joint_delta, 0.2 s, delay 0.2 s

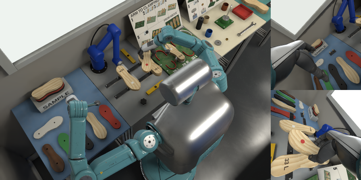R joints 70 41 -42 113 73 -86 9, 494 -144 198, 1 1 -100, 65 76 1, 38, tips 15 20 124, 22 73 125, 4 74 125. L joints 125 86 -77 121 91 -93 35, 399 389 331, 0 0 -100, -100 0 0, 96, tips 15 12 123, 21 -106 124, 4 -106 125. Torso joints 289. Base. Camera -130 463 1345, 37 -31 -88, -64 -77 0

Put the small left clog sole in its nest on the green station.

R490560497619332382880485t504540485i498472491m500485495 L500500500500500500501500 B500500500
